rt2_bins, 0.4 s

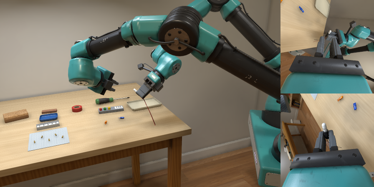R 630 0 149, 58 52 -63, 13 -82 -56, 13. L 721 102 218, -21 -84 -50, -37 -40 84, 20. Camera 299 997 535, 30 -89 -34, -95 -31 -3

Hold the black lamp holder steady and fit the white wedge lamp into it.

0 130 124 121 104 131 130 254 134 138 129 142 124 138 202
